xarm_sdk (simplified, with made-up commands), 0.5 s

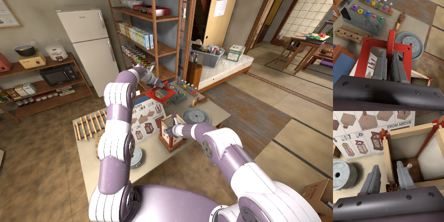R 508 91 996, 49 50 -71, 71 -70 0, 38. L 715 182 1200, 60 -35 -72, -49 -87 1, 14. Base. Camera 24 16 1668, 69 12 -71, 18 -98 0
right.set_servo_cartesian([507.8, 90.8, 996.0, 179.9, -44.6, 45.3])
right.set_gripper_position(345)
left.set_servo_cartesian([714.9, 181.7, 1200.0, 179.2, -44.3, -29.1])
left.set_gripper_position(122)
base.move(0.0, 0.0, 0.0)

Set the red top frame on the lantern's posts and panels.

right.set_servo_cartesian([453.7, 54.8, 1060.5, 180.0, -44.6, 45.3])
left.set_servo_cartesian([658.5, 131.1, 1156.2, 179.3, -44.5, -35.3])
left.set_gripper_position(1)
base.move(0.2, -0.2, 0.0)
